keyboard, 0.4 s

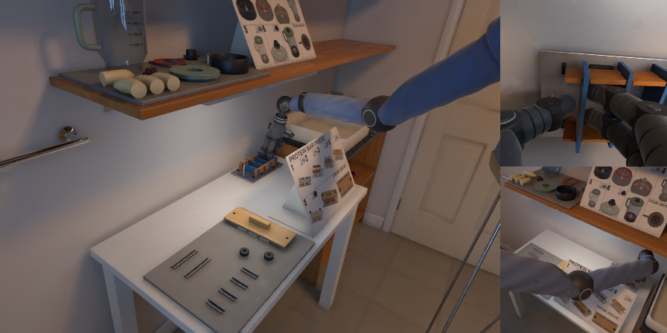R 139 674 1430, -16 99 4, -59 -7 -80, 9, tips 0 -20 175, 15 11 179, -15 11 178. Base. Camera 732, 3 46 89, 100 -6 0

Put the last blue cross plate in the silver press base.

> r16 s1 x1
